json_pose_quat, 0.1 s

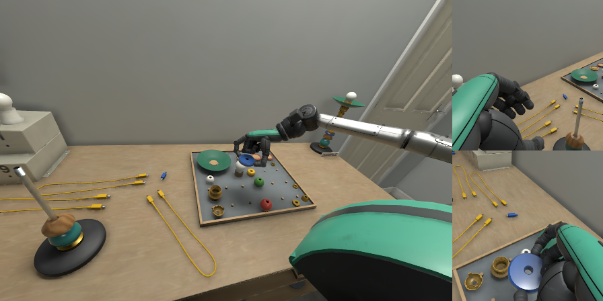R 414 -408 168, -10 46 -88, 97 23 1, 32, tips 16 14 109, 16 79 110, 6 45 63, -10 42 56, -22 42 51. L 563 209 326, -22 -57 -79, -73 63 -26, 39, tips 15 -20 124, 21 -74 125, 4 -74 125, -12 -75 122, -27 -77 109. Base. Head -41 24. Camera 172 -61 475, 58 -60 -55, -64 -76 15
{"right": {"position": [0.414, -0.408, 0.168], "rotation": [0.188, -0.599, -0.762, -0.156], "gripper": 0.032, "thumb": [0.016, 0.014, 0.109], "index": [0.016, 0.079, 0.110], "middle": [0.006, 0.045, 0.063], "ring": [-0.010, 0.042, 0.056], "little": [-0.022, 0.042, 0.051]}, "left": {"position": [0.563, 0.209, 0.326], "rotation": [0.220, 0.357, -0.876, 0.238], "gripper": 0.039, "thumb": [0.015, -0.020, 0.124], "index": [0.021, -0.074, 0.125], "middle": [0.004, -0.074, 0.125], "ring": [-0.012, -0.075, 0.122], "little": [-0.027, -0.077, 0.109]}, "base": [0.000, 0.000, 0.000], "head": [-0.714, 0.418]}

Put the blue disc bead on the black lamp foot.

{"right": {"position": [0.418, -0.388, 0.214], "rotation": [0.190, -0.604, -0.759, -0.154], "gripper": 0.017, "thumb": [0.016, 0.020, 0.109], "index": [0.016, 0.073, 0.108], "little": [-0.021, 0.041, 0.051]}, "left": {"index": [0.021, -0.073, 0.125]}}
